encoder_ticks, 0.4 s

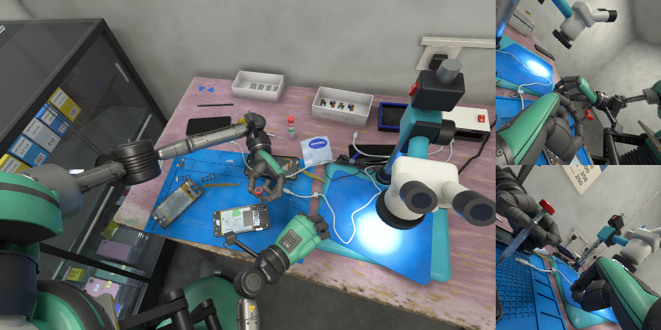R joints 28 13 -63 97 -42 -54 68, 514 85 48, 60 10 -79, 76 24 61, 0, tips 13 40 124, 22 48 125, 4 50 125, -12 51 122, -28 53 109. L joints 44 34 -37 50 127 -103 -22, 427 189 92, -81 -57 -14, -58 81 2, 0, tips 18 -37 106, 19 -54 108, 6 -46 62, -10 -43 56, -22 -42 51. Torso joints 246. Camera 362 -77 694, 13 52 -84, 88 -46 -15
2369,2199,1329,3154,1571,1439,2817,0,13,40,124,22,48,125,4,50,125,-12,51,122,-28,53,109,2544,2439,1623,2615,3493,873,1797,0,18,-37,106,19,-54,108,6,-46,62,-10,-43,56,-22,-42,51,246

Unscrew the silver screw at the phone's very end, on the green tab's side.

2369,2199,1329,3154,1571,1439,2817,0,15,42,123,22,50,125,4,50,125,-12,51,122,-28,53,109,2550,2432,1620,2601,3485,869,1787,1,21,-53,97,22,-38,97,6,-45,63,-11,-43,56,-22,-42,51,246
